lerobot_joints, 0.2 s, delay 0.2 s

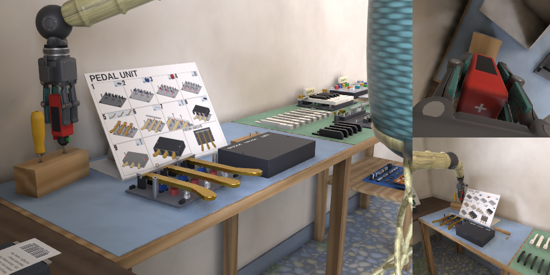R joints 93 -5 56 44 -61 -69 -62, 940 139 168, -1 0 -100, -97 -25 1, 41. Torso joints 803. Camera -124 826 432, 62 -74 -26, -76 -65 0
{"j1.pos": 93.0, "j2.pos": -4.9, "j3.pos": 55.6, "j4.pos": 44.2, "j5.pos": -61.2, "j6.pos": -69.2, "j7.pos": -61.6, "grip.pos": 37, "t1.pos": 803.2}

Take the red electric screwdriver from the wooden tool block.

{"j1.pos": 93.7, "j2.pos": -4.6, "j3.pos": 55.7, "j4.pos": 45.1, "j5.pos": -61.1, "j6.pos": -68.9, "j7.pos": -61.2, "grip.pos": 28, "t1.pos": 803.4}
